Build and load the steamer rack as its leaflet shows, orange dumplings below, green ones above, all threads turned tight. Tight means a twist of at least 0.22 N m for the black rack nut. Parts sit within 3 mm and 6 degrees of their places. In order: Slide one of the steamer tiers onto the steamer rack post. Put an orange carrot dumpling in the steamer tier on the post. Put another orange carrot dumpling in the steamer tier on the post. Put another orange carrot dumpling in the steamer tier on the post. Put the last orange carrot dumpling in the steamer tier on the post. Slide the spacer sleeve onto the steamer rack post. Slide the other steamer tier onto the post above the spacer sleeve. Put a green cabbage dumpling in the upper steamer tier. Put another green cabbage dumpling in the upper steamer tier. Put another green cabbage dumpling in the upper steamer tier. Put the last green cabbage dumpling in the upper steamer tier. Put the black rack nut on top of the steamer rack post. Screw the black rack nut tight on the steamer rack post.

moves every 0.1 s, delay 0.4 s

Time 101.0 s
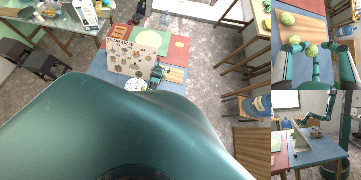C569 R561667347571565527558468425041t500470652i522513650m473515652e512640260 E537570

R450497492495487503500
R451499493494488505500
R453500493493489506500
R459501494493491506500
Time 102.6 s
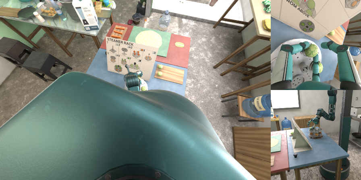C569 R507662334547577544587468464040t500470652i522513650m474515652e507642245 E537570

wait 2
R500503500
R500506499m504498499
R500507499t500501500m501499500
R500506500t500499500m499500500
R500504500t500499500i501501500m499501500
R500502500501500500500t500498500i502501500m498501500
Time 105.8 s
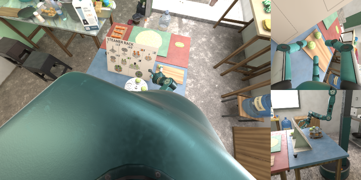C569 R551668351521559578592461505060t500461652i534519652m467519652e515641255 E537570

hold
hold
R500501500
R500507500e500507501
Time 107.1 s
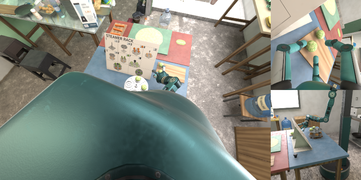C569 R557672356516556581590458510060t500461652i534519652m467519652e520639260 E537570

R503509513t500502500i498499500m502499500
R503510515499499500500t500503499i496498499m504498499
R503509512t500502500i499499500m502499500
R501505508t500506500i495497500m505497500
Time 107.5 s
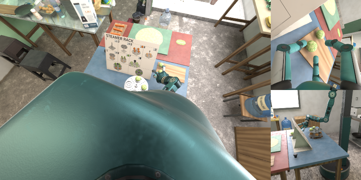C569 R557672356516556581590458510060t500461652i534519652m467519652e521639260 E537570

R500503503t500509501i497498501m503498501
Rt500504500i496498500m504498500
Rt500499500i496498500m499500500
Ri496497500
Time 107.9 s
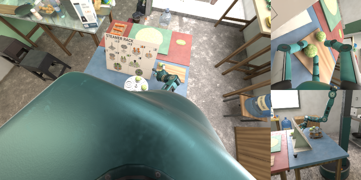C569 R558676361516556581590458511055t500464652i531518652m469518652e523638264 E537570

Rt500505499i497498499m504498499
R500498500t500508498i496498498m507496498
R500492498
R498483494t500505499m507496498
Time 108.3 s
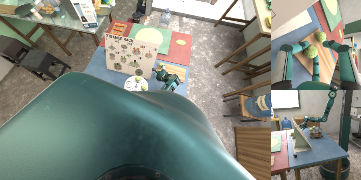C569 R558676362516556581590458511047t500468653i526515652m471517653e524638265 E537570

R495471489500501500500
R491461485
R485457482500502500500
R478457481500503500500
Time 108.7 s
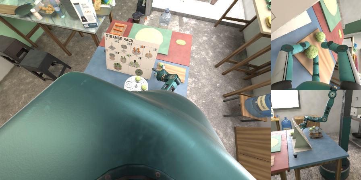C569 R558674361516556581590458511042t500471652i522513651m472516652e523638265 E537570

R470461480501504500500
R464466480501505500500
R458473480500506500500
R455478481500506500500
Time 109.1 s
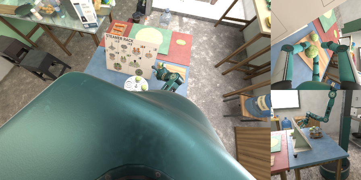C569 R553658355518557580591458509040t500471652i522513650m473516652e520639261 E537570

R452484482501506501500
R451489483501507501500
R449494482500508500500
R449498482500508500500
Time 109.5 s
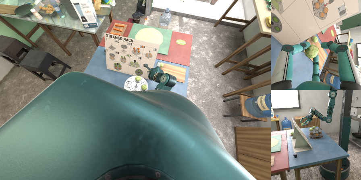C569 R538645346524556579591458502040t500471652i522513650m474515652e513641254 E537570

R450502481500508500500
R451506480501508500500
R452511478501508500500
R455515477500508501500
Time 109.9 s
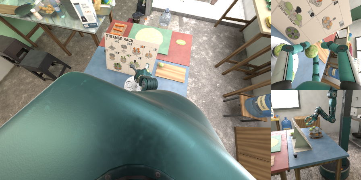C569 R517641339533556576590458491039t500471652i522513650m474515652e507642243 E537570

R464519479500508501500
R474521482500508500500t500505499i499499500m505498499
R485519488500506500500
R493513494500503501500
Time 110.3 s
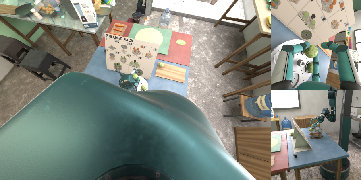C569 R500643331542556572589458481039t500471652i522513650m474515652e511641235 E537570

R499508498
R500504500500501500500
R500502500
R499501500
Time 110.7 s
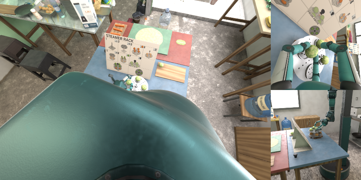C569 R488652323550555567586458471038t500472652i521512650m474515652e516641236 E537570

R500501500
hold
Rm506498498
hold
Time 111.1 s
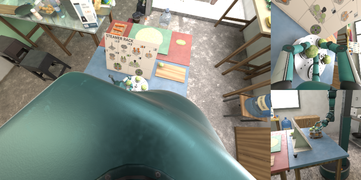C569 R488654323550556566586458470038t500473652i521512650m474515652e516641236 E537570

hold
R500503500
R500505499t500503499m504499499
R500506499t500501500m501500500
R500506500t500499500m499500500
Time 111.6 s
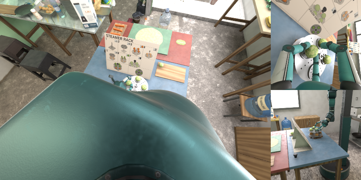C569 R488654323550556566586458470037t500473652i521512650m474515652e516641236 E537570

Rt500499500i501501500m499501500
R500501500500500501500t500498500i502501500m499501500
Rt500498500i503502500m498501500
Rt500494500i506503501m495503500
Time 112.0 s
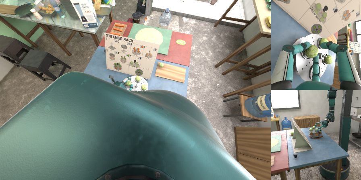C569 R488656323550556566586458470038t500472653i521512650m474515652e517641236 E537570

Rt500491500i509505502m493504500
Ri508505502
Ri506503501m498501500
hold
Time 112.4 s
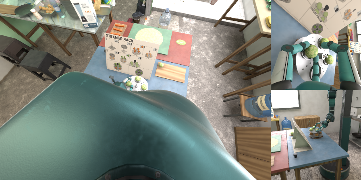C569 R488657323550556566586459470044t500469653i523513650m471517652e517641235 E537570

R500495500i502501500
R500487500
R502480501500499500500
R505476502500497500500
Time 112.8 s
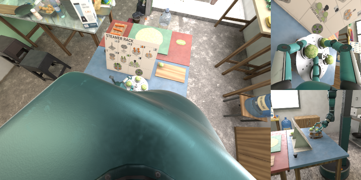C569 R488657323550556566586459470060t500461653i532518652m466520652e517641235 E537570

R514477506500494500500
R527481510500492500500
R537488513500490499500
R541496514501489499500
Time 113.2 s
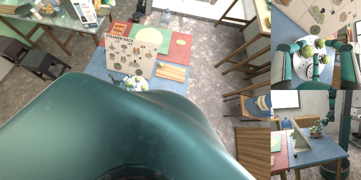C569 R488652323549556567586459470061t500461653i533519652m466520652e516641236 E537570

R542500514501489500500
R543502514501489500500
R543504516501488499500
R546508518501487499500
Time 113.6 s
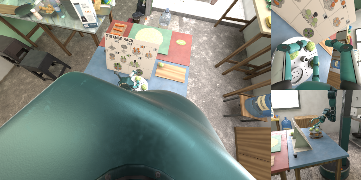C569 R499644328540556572589459482061t500461653i533519652m466520652e514641232 E537570

R549511520500487500500
R550513522500486500500
R549515524501486499500
R548517525501486499500
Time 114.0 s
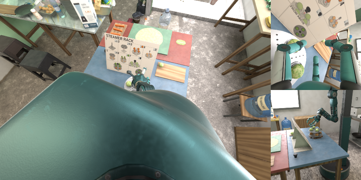C569 R517645334527555579591459497061t500461653i533519652m466520652e505641232 E537570

R545518527500486500500
R543520530500486500500
R540522532500486499500
R535524533500487499500
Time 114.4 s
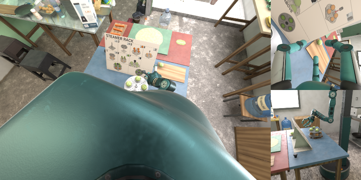C569 R535650342512554583590459514061t500461653i533519652m466520652e510642248 E537570

R529525535500488499500
R522525535499490500500
R515523533499492500500
R507519527499494499500
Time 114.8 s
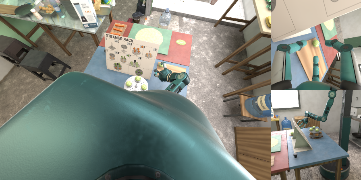C569 R554660356492553585584458534061t500461653i533519652m466520652e526637265 E537570

R502513518499496499500
R499507510
R499504504
R499502502
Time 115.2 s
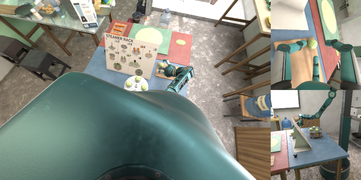C569 R562669370480552583579458545061t500461653i533519652m466520652e541626281 E537570

R500501501500500500500
hold
hold
hold
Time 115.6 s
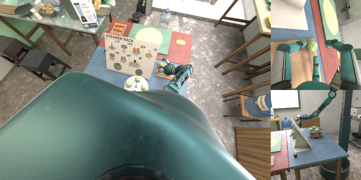C569 R562672374478553582577458548061t500461653i533519652m466520652e545620287 E537570

R498504506
R496508513t500503500i498499500m502499500
R496508516t500504499i496498499m504498499
R497507513t500505499i494497499m506497499
R498505507t500504500i497498500m503498500
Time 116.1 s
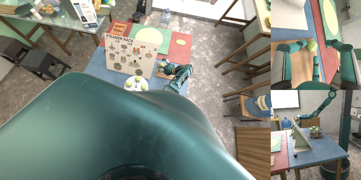C569 R562672375478553582577458548061t500461653i533519652m466520652e545620288 E537570

R499502503t500504501i497498501m503498501
Rt500504501i497498501m503498501
Rt500499500i496498500m499501500
Rt500503499i498499499m503498499
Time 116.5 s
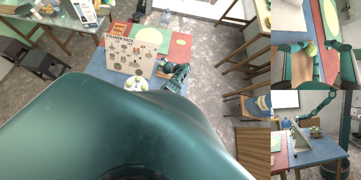C569 R561676380478553582577458548053t500465652i530517652m469518652e548614293 E537570

Rt500506498i495497498m507496498
Ri496498498
R500495499t500506498e499496499
R500487499e499488499
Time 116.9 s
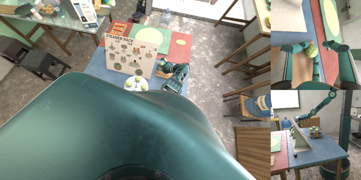C569 R561676381478553582577458548047t500467653i526515653m471517653e548613295 E537570

R500481500t500505499e500481500
R500481500e500480500
R500486500e500485500
Re500494500
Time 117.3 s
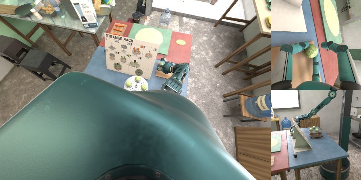C569 R560676381478553582577458548042t500469652i522513651m472516652e548613294 E537570

hold
hold
hold
hold
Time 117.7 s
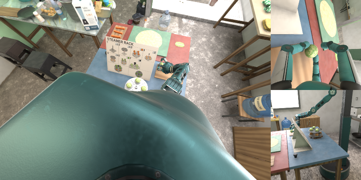C569 R561676381478553582577458548041t500470652i522513650m473516652e548613295 E537570

R499492495499502500500
R499484489499504500500t500504499i498499500m506497498
R496479482498507500500
R493477478498509501500
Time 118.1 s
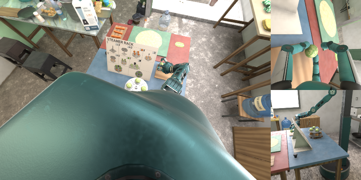C569 R561676381478553582577458548040t500471652i522513650m473515652e548613294 E537570

R491477475498510501500
R487475470497512501500
R482474465497514501500
R476475461497516501500
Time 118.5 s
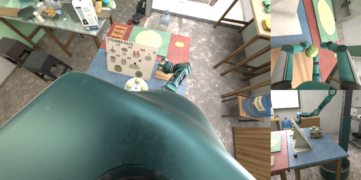C569 R560669376484555582580459543038t500471652i520512650m474515652e542622287 E537570

R471476459496518500500
R466478458496519500500
R463482459497519499500
R461486460499519499500
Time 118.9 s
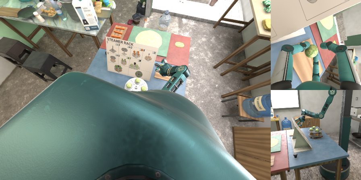C569 R554659362499559581588462529038t500471652i520512650m474515652e531633273 E537570

R459489461500519498500
R458493462500519498500
R459496463501518498500
R462499466502517498500
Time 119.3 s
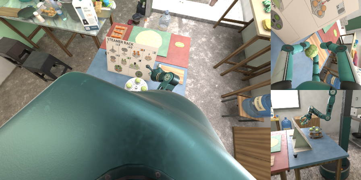C569 R543652347518563575592462509038t500471652i520512650m474515652e516641257 E537570

R467502471502515498500
R469505474502513498500
R470506475502513498500
R471509475503513498500
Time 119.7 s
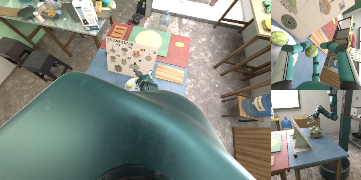C569 R524648329543562566589459481038t500471652i520512650m474515652e505641235 E537570

R471511475503513498500
R472515475503513498500
R473519475504513499500
R480520481504511499500
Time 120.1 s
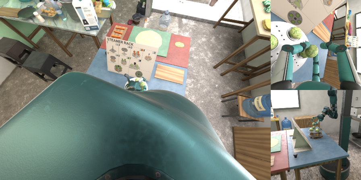C569 R511650317557558558582457462038t500471652i520512650m474515652e515639223 E537570

R489515489502507500500
R496510495501504500500
R499506498
R500504499
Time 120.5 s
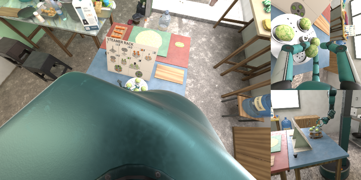C569 R500657306568554549572457446038t500471652i520512650m474515652e525639231 E537570

R500502500499500501500
hold
hold
hold
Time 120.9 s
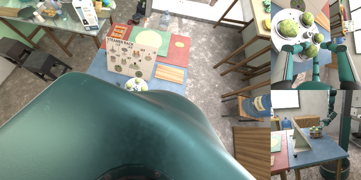C569 R499661305571552547569458441038t500471652i520512650m474515652e525639235 E537570

R500503499
R500507499m503498499
R500508499t500501500m501499500
R500508499t500499500m499500500
Rt500499500i501501500m499501500
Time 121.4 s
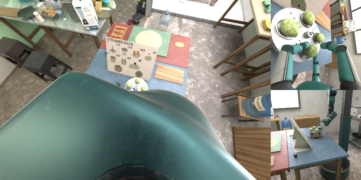C569 R499661305571553546570458442038t500471652i520512650m474515652e525639234 E537570

R500502500501501500500t500498500i502501500m498501500
Rt500497500i503502500m498501500
R500500500500500500500t500494500i507504501m495503500
Rt500490500i510506501m493504500
